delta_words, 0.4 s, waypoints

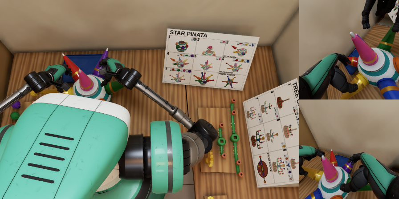R -205 1037 546, -58 81 -4, -8 -1 100, 74, tips 15 3 125, 24 91 125, 6 91 125, -10 40 66, -22 39 59. L -376 1082 534, -1 100 0, -23 0 -97, 70, tips 15 -4 124, 24 -89 126, 6 -90 125, -10 -40 66, -22 -39 59. Base. Camera 1312, 0 92 38, 100 0 0

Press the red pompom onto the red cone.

R left 39 down 14 near 7 tipnear 1 cw 3 tipleft 6 open 1t500500500i500500500m500500500r500500500l500500500 L right 0 tipaway 0 open 1t500500500i500500500m500500500r500500500l501500499
